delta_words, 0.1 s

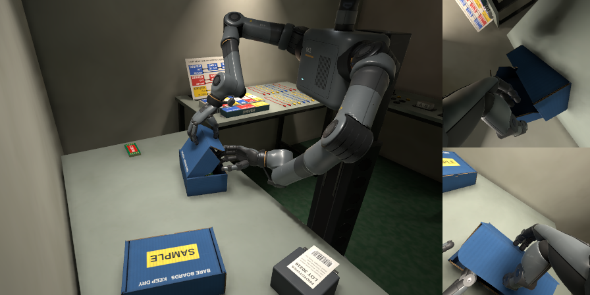R -49 459 958, 15 99 5, -95 16 -27, 62, tips 17 8 123, 27 86 125, 6 86 124, -16 82 121. L 19 524 871, -93 14 -35, 36 3 -93, 40, tips 17 -18 124, 26 -74 125, 6 -75 125, -16 -80 121. Base. Camera 644, 1 46 89, 100 -3 0

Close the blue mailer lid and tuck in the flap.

R right 1 down 2 away 1 tipaway 0 close 15t500504500i500498500m500499500r500499500 L right 16 up 7 near 44 cw 5 tipright 5 open 1t500500500i500500500r500502500 B500500500
